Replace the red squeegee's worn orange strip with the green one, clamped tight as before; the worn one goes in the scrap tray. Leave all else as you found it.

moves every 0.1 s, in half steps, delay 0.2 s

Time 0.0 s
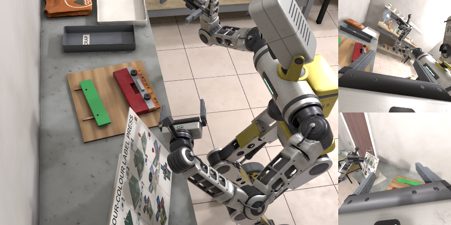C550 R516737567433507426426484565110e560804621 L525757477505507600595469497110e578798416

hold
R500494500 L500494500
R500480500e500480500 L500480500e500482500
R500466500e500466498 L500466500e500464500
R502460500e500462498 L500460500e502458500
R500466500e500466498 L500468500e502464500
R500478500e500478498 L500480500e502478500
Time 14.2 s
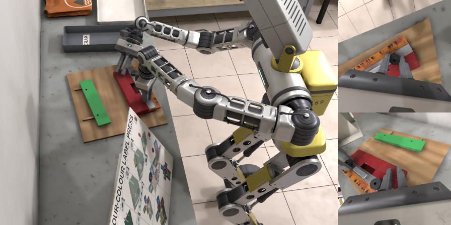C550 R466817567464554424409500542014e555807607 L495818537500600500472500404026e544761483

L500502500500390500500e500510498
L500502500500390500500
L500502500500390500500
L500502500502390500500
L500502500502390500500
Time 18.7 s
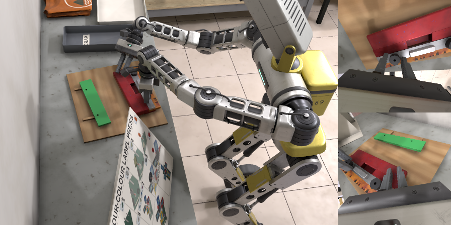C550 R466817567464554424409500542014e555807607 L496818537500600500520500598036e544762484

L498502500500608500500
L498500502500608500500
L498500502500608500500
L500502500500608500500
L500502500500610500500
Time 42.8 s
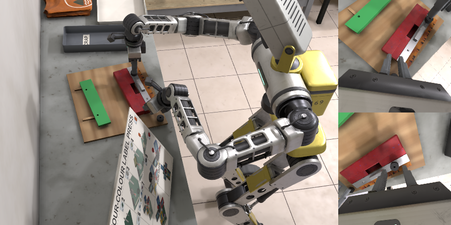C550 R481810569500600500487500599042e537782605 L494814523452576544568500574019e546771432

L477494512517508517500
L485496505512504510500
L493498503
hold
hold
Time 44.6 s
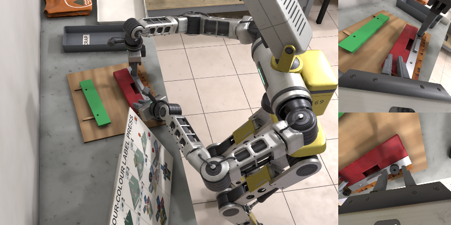C550 R481815568500600500484500599038e538782607 L486817528445554563575500566014e551782430

hold
hold
R498500500500500500480
hold
hold
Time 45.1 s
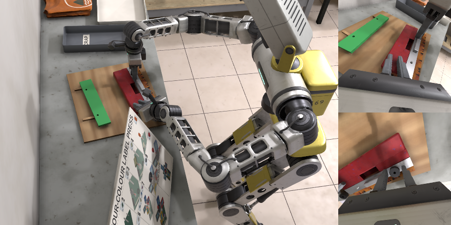C550 R481818568500600500484500599038e539781608 L486817528444553564575500566014e551783430

hold
R498500500500496500500
R498500500500476500500e499486506
R498500500500454500500
R498500500500438500500
R498500500500426500500
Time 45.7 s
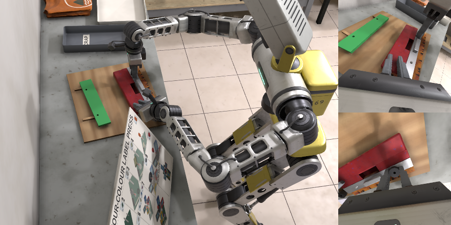C550 R481818569500600500477500597026e539780609 L486817528444553564575500566014e551783430

R498500500500422500500
R498500500500426500500
R498500500500454500500
R498500500500484500500
hold
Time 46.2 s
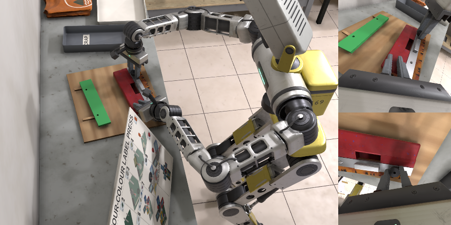C550 R481818569500600500422500563026e538778610 L486817528444553564575500566014e551783430

hold
R498500498500460500500
R498500498500418500500
R498500498500402500500
R498500498500402500500
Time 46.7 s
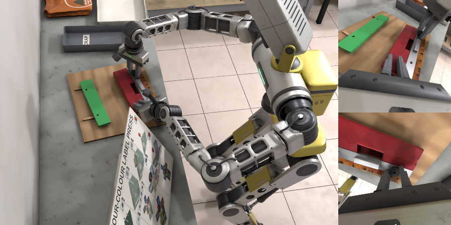C550 R481818569500600500412500547026e538777610 L486817528444553564575500566014e551783430

R498500498500402500500
R498500498500402500500
R500500498500400500500
R500500498500400500500
R500500498500402500500
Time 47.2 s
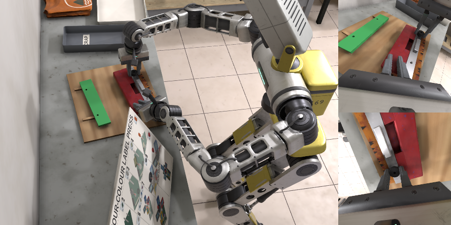C550 R481818569500600500409500459026e538775610 L486817528444553564575500566014e551783430

R500500498500402500500
R500500498500400500500
R500500500500400500500
R500500500500402500500
R500500500500408500500
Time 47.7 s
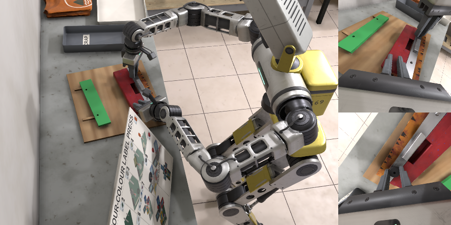C550 R481818569500600500478500403026e538773611 L486817528444553564575500566014e551783430

R500500500498442500500
hold
hold
hold
R500500500500500500510
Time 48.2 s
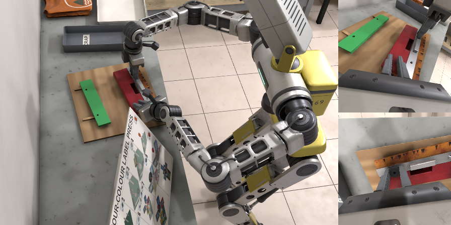C550 R481818568500600500539501408026e538772611 L486817528444553564575500566014e551783430

hold
hold
L500518498
R498502500498524500500
R500502500498568500500
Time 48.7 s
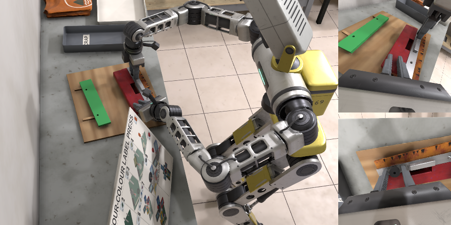C550 R481818569500600501539501408036e538772611 L486817528444553564575500566014e551783430

R500502500500598500500
R498502500500606500500
R498502500500608500500
R500502502500608500500
R500502500500608500500
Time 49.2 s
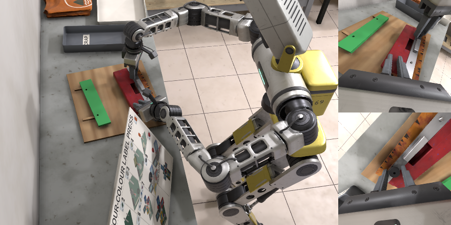C550 R481818568500600500467500405036e538773611 L486817528444553564575500566014e551783430

R498500500500608500500
R498500500498608500500
R498502500498608500500
R500502500500608500500
R500502500500608498500
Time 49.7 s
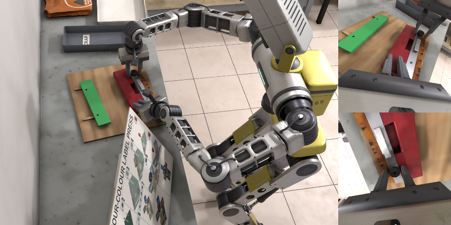C550 R481818569500600500402500478036e538774611 L486817528444553564575500566014e551783430

R500502500500608498500
R498502500500608500500
R498500500500608500500
R498500502500608500500
R498502502500608500500e501516494
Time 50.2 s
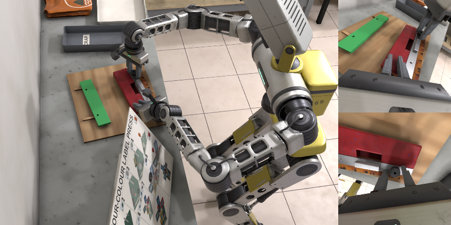C550 R481818568500600500430500571036e538776610 L486817528444553564575500566014e551783430

R500502500500608500500
R500502498500608500500
R498502500500608500500e500496502
R498502502500608500500
R498500502500608498500
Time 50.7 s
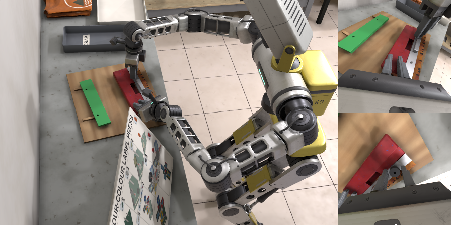C550 R481818568500600500524501597036e539780609 L486817528444553564575500566014e551783430

R500502498500608498500e498500498
R498500500500608500500
R498500502500608500500e500496502
R500502500500608500500
R500500500500608500500
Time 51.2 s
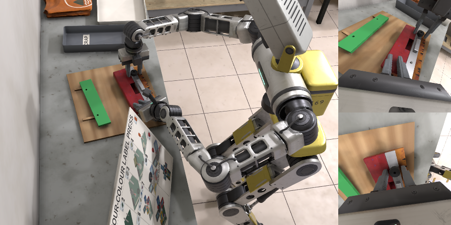C550 R481818568500600500595500531036e538779609 L486817528444553564575500566014e551783430

R500502500500608500500
R498502500500584500500
R498502500500540498500
hold
R498502500500500500500
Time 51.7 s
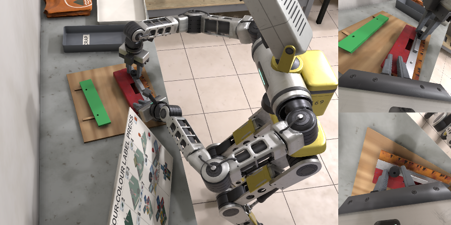C550 R481818568499600500584500446036e539781608 L486817528444553564575500566014e551783430

R500502500500500500482
hold
hold
hold
R500500500500474500500
R500500500500432500500
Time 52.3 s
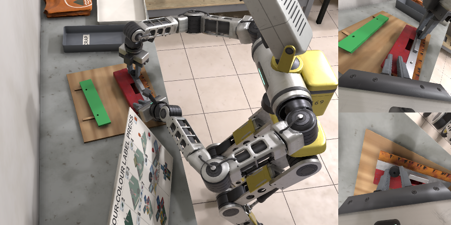C550 R481818568500600500584500445026e538781608 L486817528444553564575500566014e551783430

R498500500500402500500
R498500500500392500500
R498500502500392500500
R498500502500392500500
R498500502500392500500
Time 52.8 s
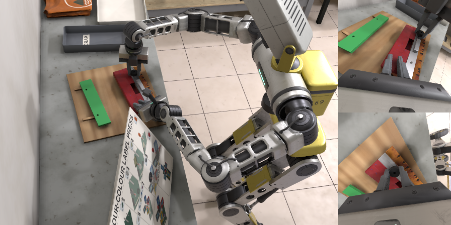C550 R481818568500600500600500506026e538779609 L486817528444553564575500566014e551783430

R498500500500392500500
R498500500500392500500
R498500500500390500500
R498500500500390500500
R498500500500392500500
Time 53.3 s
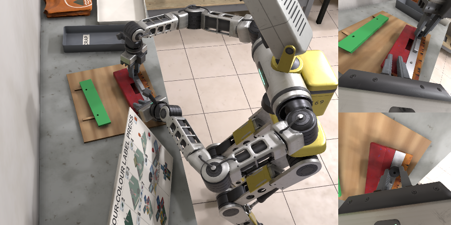C550 R481818568500600500547500588026e538776610 L486817528444553564575500566014e551783430

R498500500500392500500
R498500500500392500500
R498500500500392500500
R498500500500392500500
R498500500500390500500
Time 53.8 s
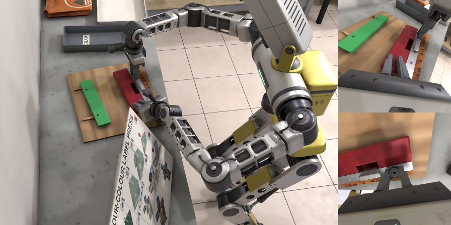C550 R481818569500600500450500586026e538774611 L486817528444553564575500566014e551783430

R498500500500390500500
R498500500500392500500
R498500500500392500500
R498500500500392500500
R498500500500392500500
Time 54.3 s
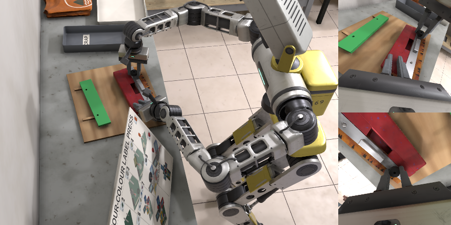C550 R481818569500600500400500502026e538772611 L486817528444553564575500566014e551783430

R498500500500390500500
R498500500500390500500
R500500500500392500500
R500500500500392500500
R500500500500392500500
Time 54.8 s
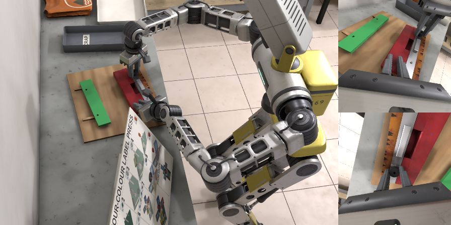C550 R481818569500600500446500416026e538770612 L486817528444553564575500566014e551783430

R500500500500392500500
R500500500500416500500
R500500500500458500500
hold
hold
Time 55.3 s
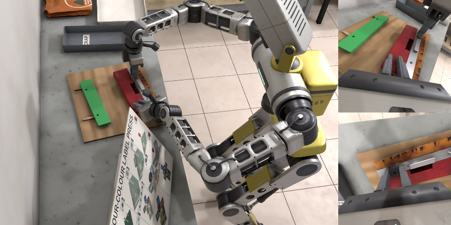C550 R481818568500600500537500407026e538769612 L486817528444553564575500566014e551783430

R500500500500500500510
hold
hold
hold
R498502500500508500500
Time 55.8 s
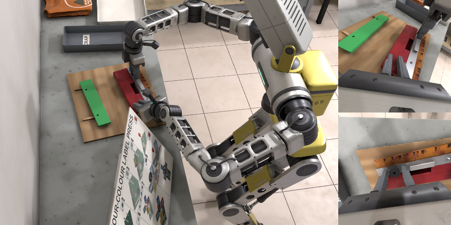C550 R481818568500600500542500409036e538769612 L486817528444553564575500566014e551783430

R498502500500546500500
R498502500500586500500
R498502500500604500500
R498502500500608500500
R500502500500610498500
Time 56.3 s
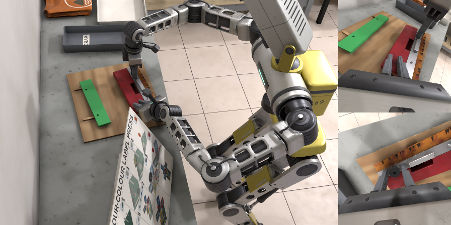C550 R481818568500600500510500400036e538770612 L486817528444553564575500566014e551783430

R500502502500608498500
R498500502500608500500
R498500500500608500500
R500502500500608500500
R500502500500610500500
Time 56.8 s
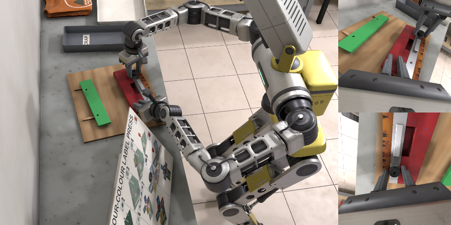C550 R481818569500600500420500439036e538771611 L486817528444553564575500566014e551783430

R498502500500610500500
R498502500500608500500
R500502500500608500500
R500500500500608500500
R498500500500608500500
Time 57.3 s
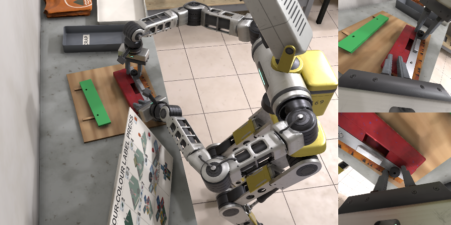C550 R481818568500600500407500536036e538773611 L486817528444553564575500566014e551783430

R498502500500608500500
R498502500500608500500
R498502500500608500500
R500502500500608500500
R500502502500608500500
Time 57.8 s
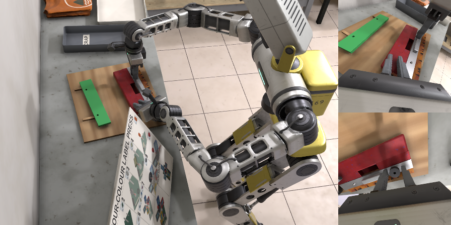C550 R481818568500600500482500598036e538775611 L486817528444553564575500566014e551783430

R498500500500608500500
R498500500500610500500
R498502500500610500500
R500502500500608498500
R500502500500608498500
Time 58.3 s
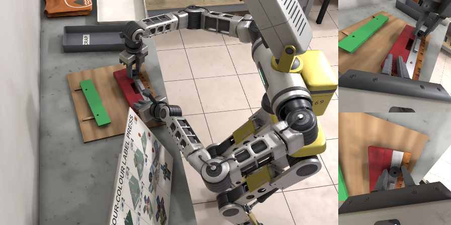C550 R481818568499600500575500567036e538777610 L486817528444553564575500566014e551783430

R498502500500608500500
R498502500500608500500
R500502502500600500500
R500500502500564500500
hold
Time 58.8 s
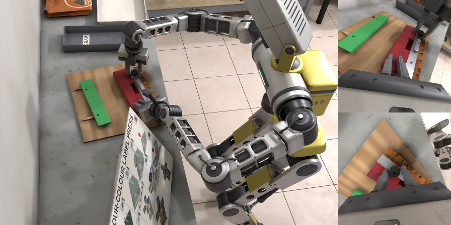C550 R481818568500600500596500471036e538780608 L486817528444553564575500566014e551783430

hold
R498502500500500500482
hold
hold
hold
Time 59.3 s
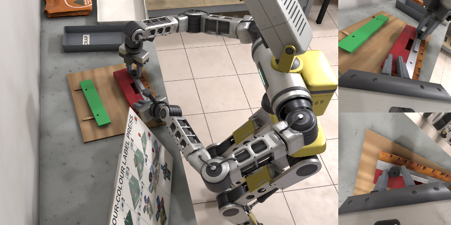C550 R481818569500600500584500446028e538780608 L486817528444553564575500566014e551783430

R498502500500492500500
R498502500500454500500
R498502500500414500500
R498502500500396500500
R498502500500392500500
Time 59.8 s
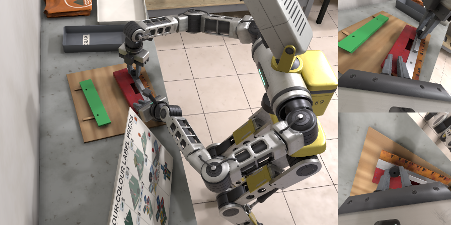C550 R481818569500600500591500458026e538780608 L486817528444553564575500566014e551783430

R498502500500392500500
R498502500500392500500
R498502500500390500500
R498502500500390500500
R498502500500392500500
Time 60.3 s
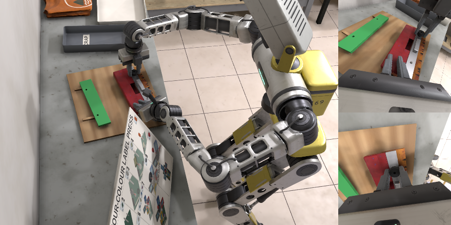C550 R481818569500600500584500554026e538777610 L486817528444553564575500566014e551783430

R498502500500392500500
R498502500500392500500
R498502500500392500500
R498502500500392500500
R498502500500390500500
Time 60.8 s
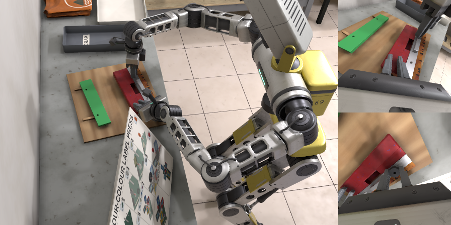C550 R481818569500600500498500600026e538775611 L486817528444553564575500566014e551783430

R498502500500390500500
R498502500500392500500
R498502500500392500500
R498502500500392500500
R498502500500392500500
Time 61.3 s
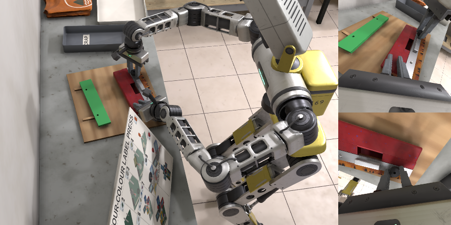C550 R481818568500600500413500550026e538773611 L486817528444553564575500566014e551783430

R498502500500392500500
R498502500500390500500
R498502500500390500500
R498502500500392500500
R498502500500392500500
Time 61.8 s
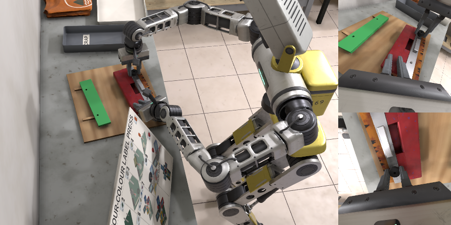C550 R481818568500600500412500452026e538771611 L486817528444553564575500566014e551783430

R498502500500392500500
R498502500500392500500
R498502500500390500500
R498502500500398500500
R498502500500438500500
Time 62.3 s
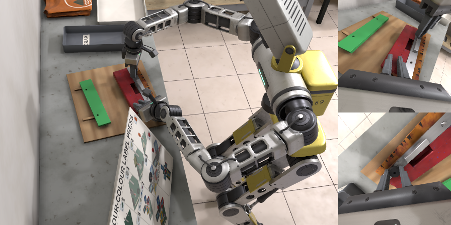C550 R481818569500600500494500400026e538770612 L486817528444553564575500566014e551783430

R498502500500478500500
hold
hold
R498502500500500500510
hold
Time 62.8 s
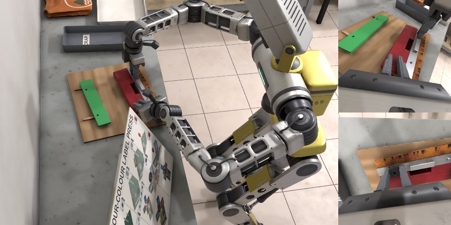C550 R481818569500600500542500409026e538769612 L486817528444553564575500566014e551783430

hold
hold
R500502500500508500500
R500502500500546500500
R500500502500586500500
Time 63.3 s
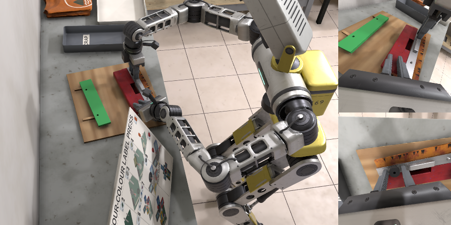C550 R481818568500600500542500409036e538769612 L486817528444553564575500566014e551783430

R498500502500604500500
R498502500500608500500
R498502500498608500500
R500500500500608500500
R500500500500608500500
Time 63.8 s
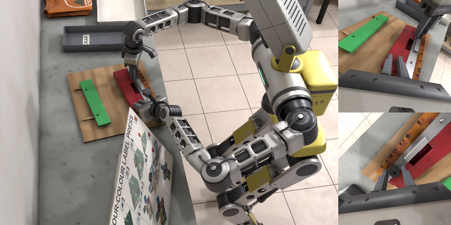C550 R481818569500600501470500405036e538770612 L486817528444553564575500566014e551783430

R498502500500608500500
R498502502500610500500
R498502500500610500500
R500502500500608500500
R500502500500608500500
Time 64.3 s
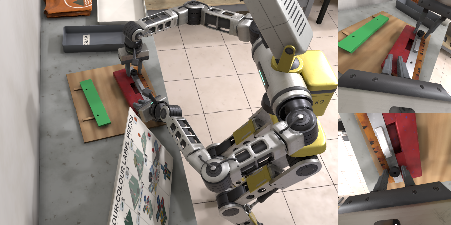C550 R481818569500600500403500476036e538772611 L486817528444553564575500566014e551783430

R500500500500608500500
R498500500500608500500
R498502500500608500500
R498502500500608500500
R500502500500608500500
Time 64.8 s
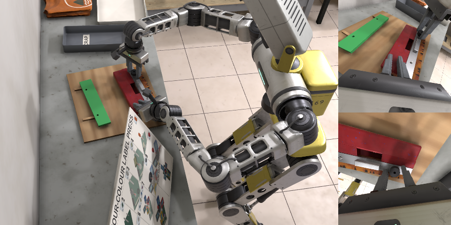C550 R481818569500600500428500570036e538773611 L486817528444553564575500566014e551783430

R500502500500608500500
R498502500500608500500
R498502500500608500500
R498500500500610500500
R500500500500610500500
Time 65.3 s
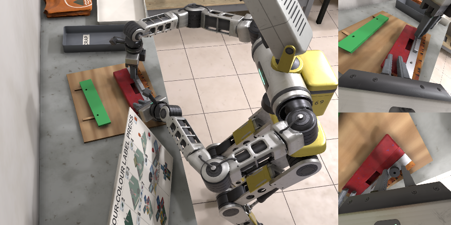C550 R481818568500600500522500598036e538775610 L486817528444553564575500566014e551783430

R498502500500608500500
R498502500500608500500
R500502500500608500500
R500502500500608500500
R498502500500608500500
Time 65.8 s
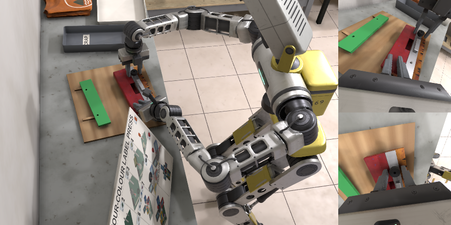C550 R481818568500600500595500532036e538778609 L486817528444553564575500566014e551783430

R498502500500600498500
R498500502500564500500
hold
hold
R500502500498500500482
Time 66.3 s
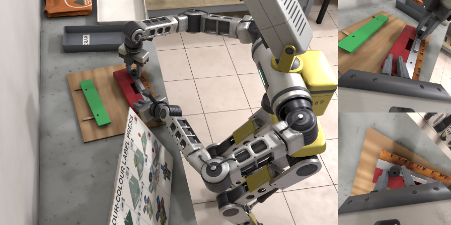C550 R481818568500600500585500447036e538780608 L486817528444553564575500566014e551783430

hold
hold
hold
R500502500500492498500
R500502500500454498500
